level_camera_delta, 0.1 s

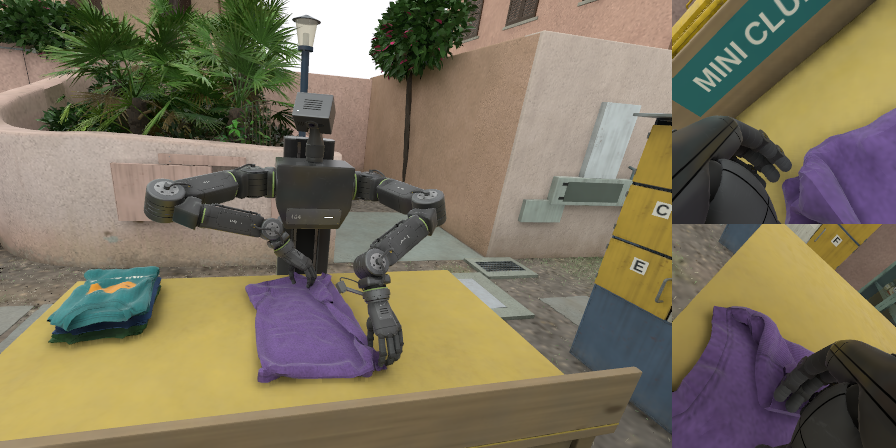R -73 520 928, 2 100 0, 100 -2 -5, 36, tips 13 15 104, 18 64 105, 4 63 105, -10 64 102, -23 65 92. L 132 516 615, 0 100 -2, -34 2 94, 49, tips 13 -8 105, 18 -70 105, 3 -70 105, -11 -69 102, -23 -71 92. Base. Camera 1329, 2 32 95, 100 -7 0

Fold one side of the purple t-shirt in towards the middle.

R500499504501499500500t500500500i500501500m500501500r500499500 L506493504500500500499t500500500i500500500m500500500r500499500l500500500 B500500500
